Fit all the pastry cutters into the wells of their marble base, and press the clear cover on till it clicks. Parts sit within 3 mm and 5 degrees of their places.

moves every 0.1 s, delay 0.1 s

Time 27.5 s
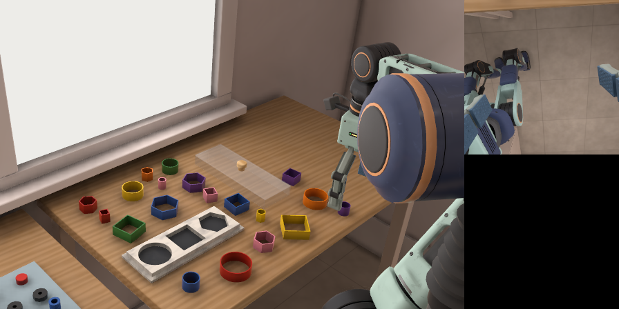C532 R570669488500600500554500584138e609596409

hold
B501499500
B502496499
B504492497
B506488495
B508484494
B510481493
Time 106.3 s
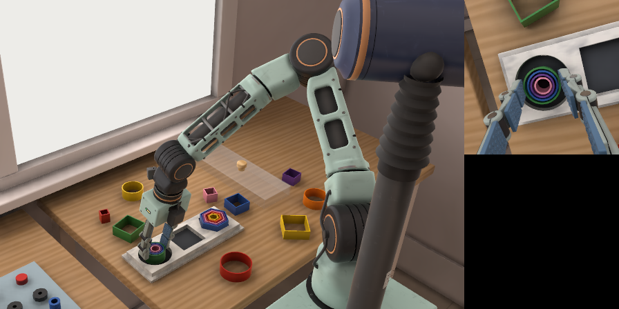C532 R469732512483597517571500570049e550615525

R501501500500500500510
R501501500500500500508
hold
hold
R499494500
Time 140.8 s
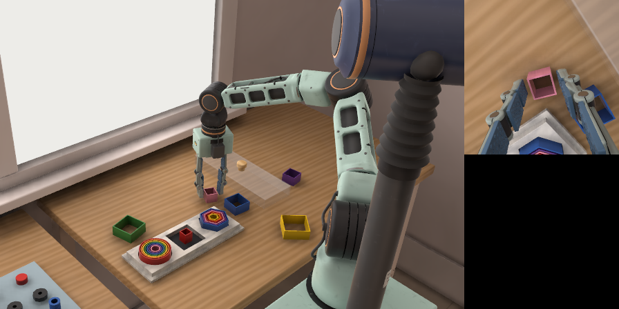C532 R500735579500600500593500535046e575639541

hold
hold
hold
hold
R500498499
R499490499
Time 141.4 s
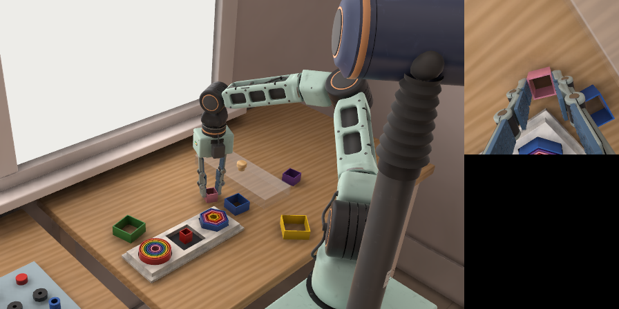C532 R500735579500600500593500535031e575639541

R499481496500499500500
R496476486500497500500
R493477474500495500500
R490483463500493500500
R489491456499490500500
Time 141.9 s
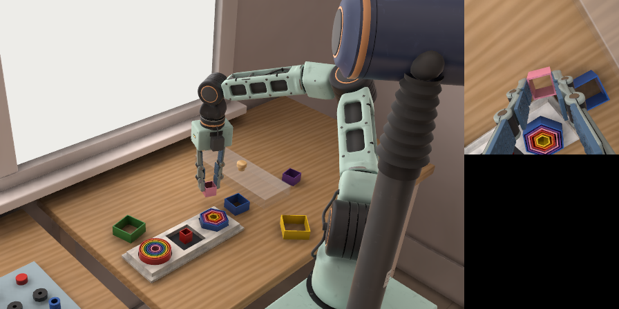C532 R498726573500600500592500539031e576632538

R488497453499488500500
R487499453499488500500
R487500453499488500500
R487500454499488500500
R489500459499489500500e491498499
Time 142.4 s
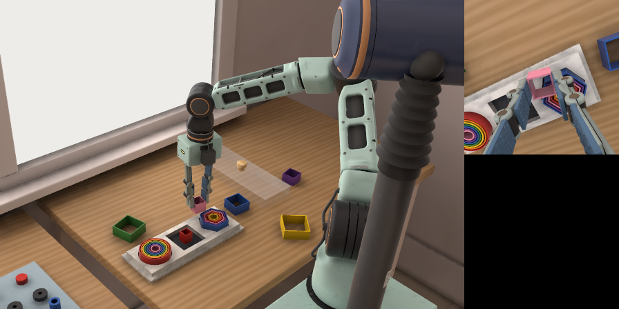C532 R491723548500600501582500558031e574625535

R491500465499491500500
R494501474499493500500
R495501481500495500500
R497502489
R498502495
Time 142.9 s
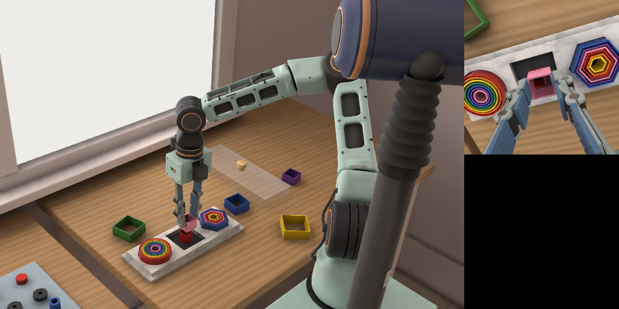C532 R487724531500600500572500570031e569624534

R499502498499500500500
hold
hold
hold
R500502501
R500504501500499500500
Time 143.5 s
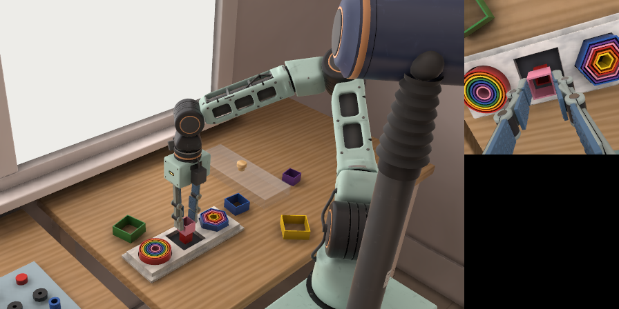C532 R486724530500600500572500570031e569624534

R500508501
R500511500
R500514499
R500514499
R500512499
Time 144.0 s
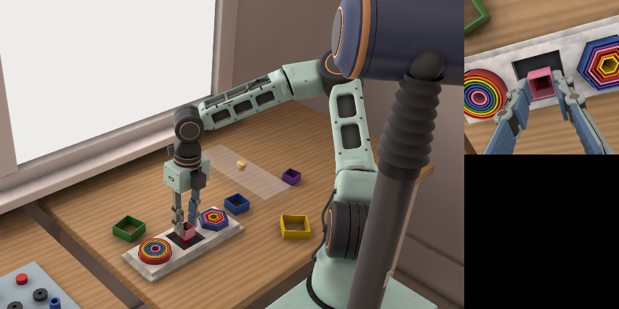C532 R486729530500600500571500570031e567626535

R501508499
R500504500
hold
hold
R500500500
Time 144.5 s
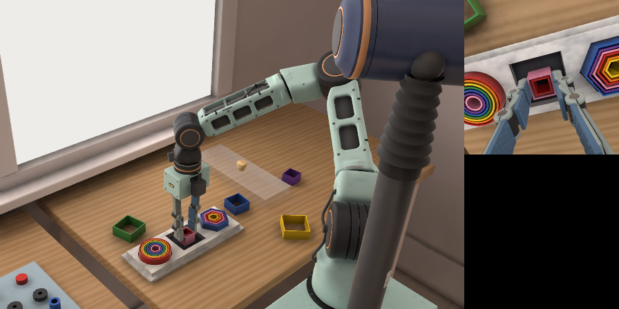C532 R486733530500600500571500570031e566628536

hold
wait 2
R500500500500500500510
R500500500500500500508
hold
hold
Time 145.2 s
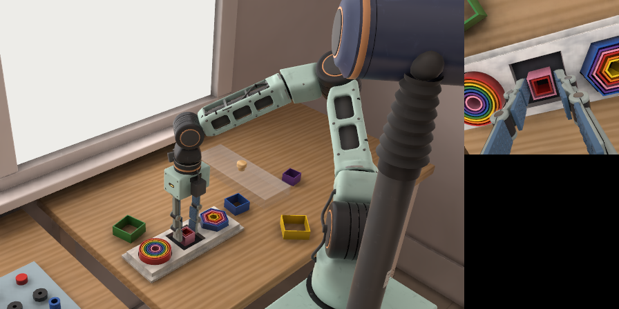C532 R486733530500600500571500570040e567628536

R500496500
R500486501
R506480507500500500516
R518485520500499500500
R529493532
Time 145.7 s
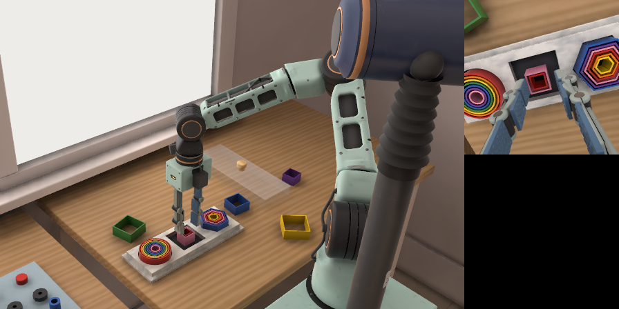C532 R488727532500600500571500571042e569625535

R535498538500498500500
R538500541
R539501542500498500500e534509499
R538501542500497499500e532510499
R537500542e528509498
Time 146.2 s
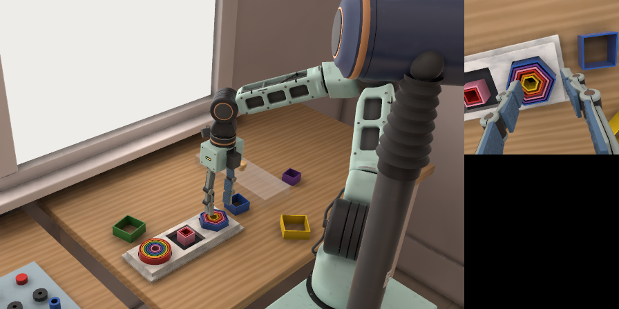C532 R508726552499600499568501573055e587626533

R538500542501498499500
R538501541501498500500
R538500541501497500500
R538500542
R538500542500498499500
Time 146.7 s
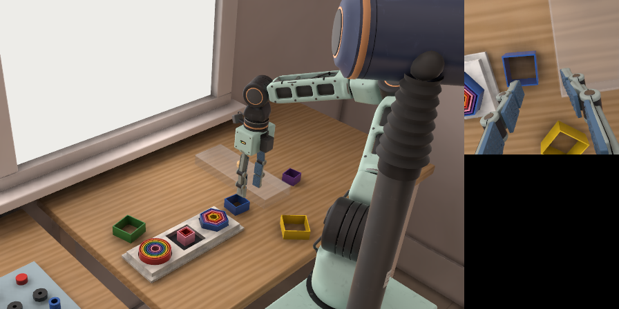C532 R528726574499600500565501576055e601631531

R537500542500498499500
R537501541501498500500
R538501541501498500500
R536500540501497499500
R530500534
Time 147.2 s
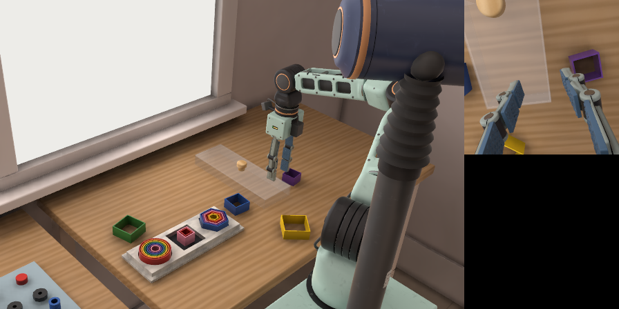C532 R550726597499600499562501579055e607638532

R524501528501499499500
R517502519501499500500
R510503511
R504502505
hold
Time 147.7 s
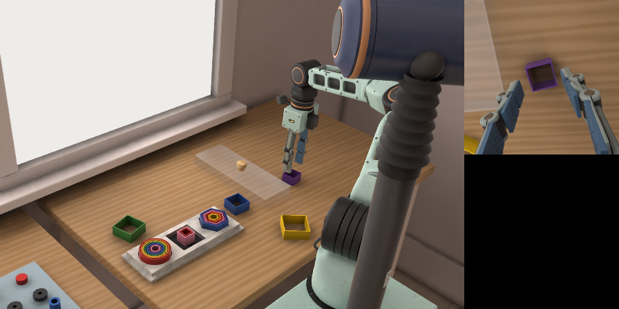C532 R560727608499600500560501580055e606643534

hold
hold
R499510499
R499519499
R499520500e497504503
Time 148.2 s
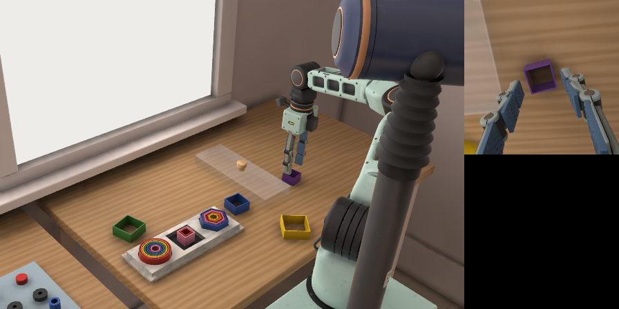C532 R559730608500600500560500580055e606644534

R500514500e496499502
R500507500
hold
hold
R499500500500500499482
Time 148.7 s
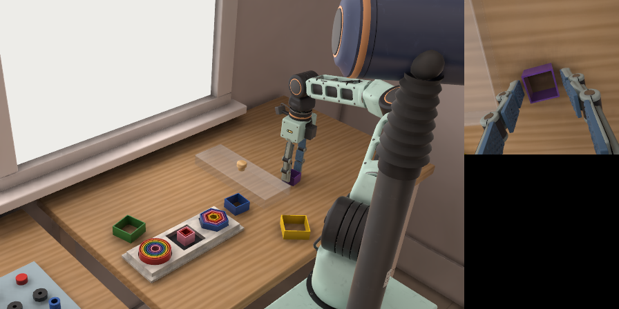C532 R559735608500600500560500580055e605645535

hold
R500500500500500500500
hold
R500498500
R498488499
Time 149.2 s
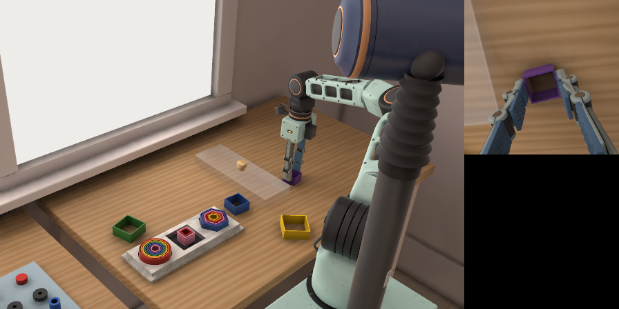C532 R559735608500600500560500580040e605645535

R496478496500500500496
R488474486
R478477475500501500500
R469484466500502500500
R465493461499502500500
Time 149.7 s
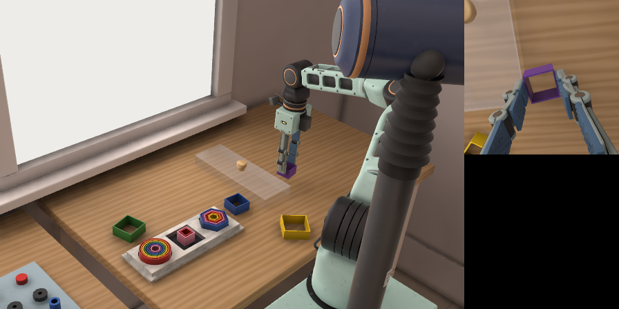C532 R552724600500600501561499579040e605637532

R463498459499502500500
R462500459499503501500
R463500459499503501500
R463500459499502500500
R462500459499502500500
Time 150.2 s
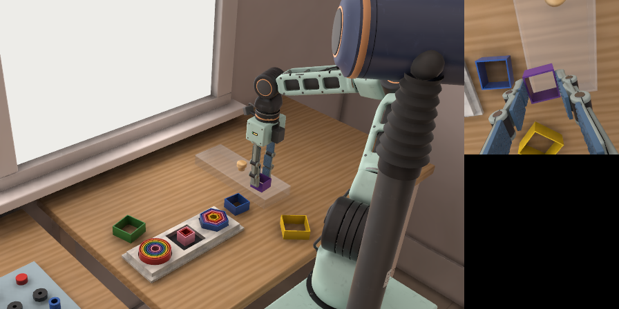C532 R532723578500600501564499577040e601628529

R463500459500502500500
R463500459500502501500
R462499459499503501500
R462500459
R462500458499502500500e473495502
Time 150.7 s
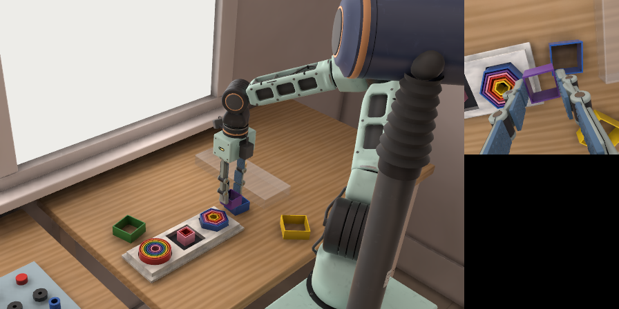C532 R511723557500600500568499573040e590622530

R463500459500503501500e472496502
R463500460500503501500
R467500464
R473500470499501500500
R480500477
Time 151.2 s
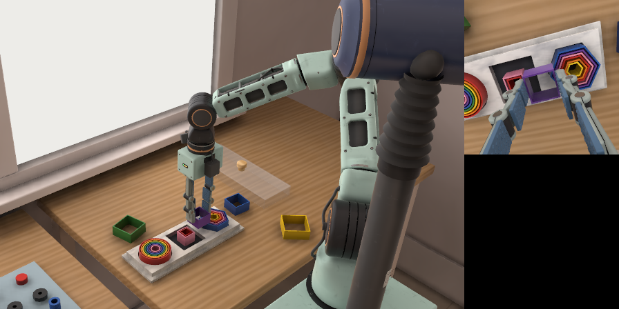C532 R492723536500600501570499571040e574618530

R485501484500501501500
R491502490
R496502495
R499502499
R500501500
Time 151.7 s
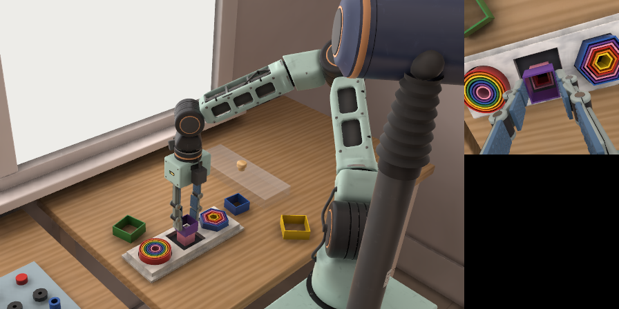C532 R486724529500600501571500570040e567618530

hold
hold
R500502500
R500505500
R500509500
R500512500
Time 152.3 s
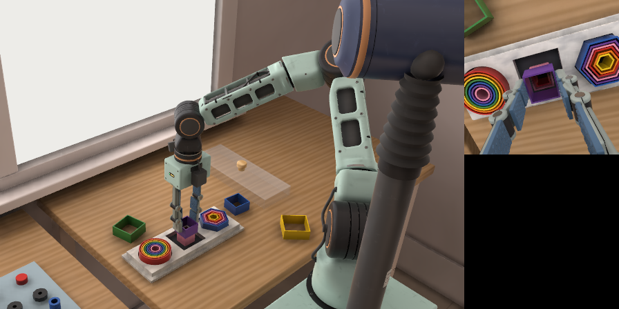C532 R486726530500600501571500570040e566619531

R500514499
R500513499
R500511500
R499508500
hold
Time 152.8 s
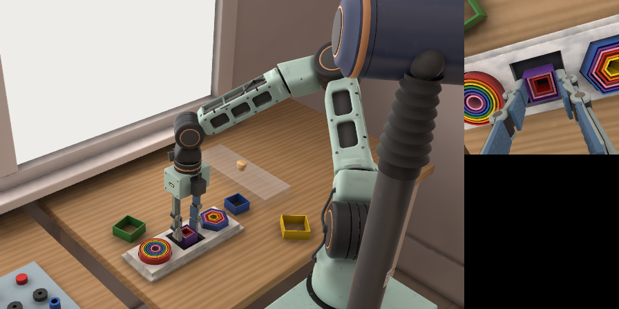C532 R486732529500600500571500570040e564621532

hold
R500501500500500500510
R500501500500500500508
hold
hold
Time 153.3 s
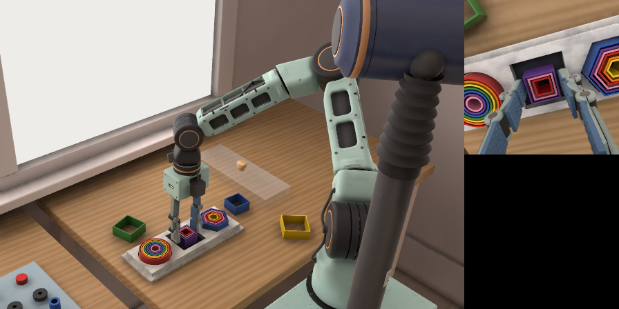C532 R486733529500600500571500570048e564622533

R501498501
R501490501
R503482503500500500516
R511483514500501500500
R520489527500502500500
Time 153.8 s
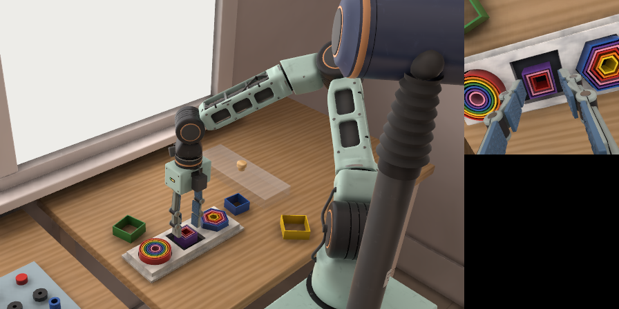C532 R487728530500600500571500570053e566620532

R526496534500502500500
R529499538500503500500
R530500539500503500500e528508502
R531500539500503500500
R531500538500503499500
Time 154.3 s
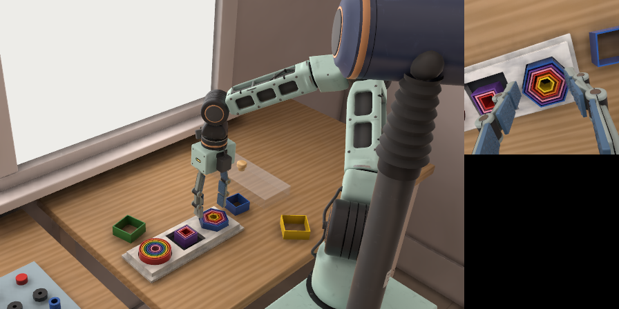C532 R502726550499600500575500566064e580621531

R530501537500503499500
R526501534
R522500529500502500500
R516502520
R510504513501501499500
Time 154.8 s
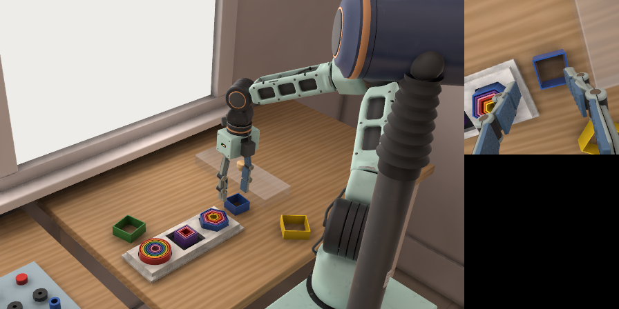C532 R516726567499600499578501563064e590625531

R505503506
hold
hold
hold
R499510501
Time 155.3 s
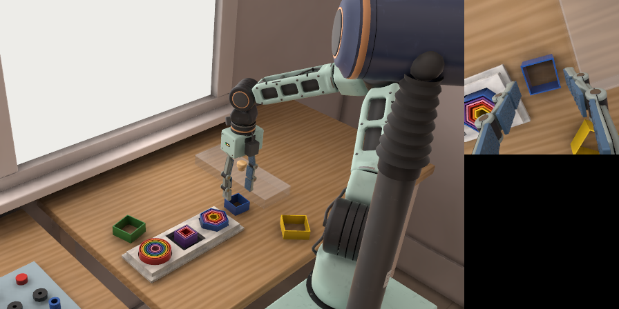C532 R518727569500600500578500563064e591626531

R499519501
R500520501
R501514500
R500507499
hold
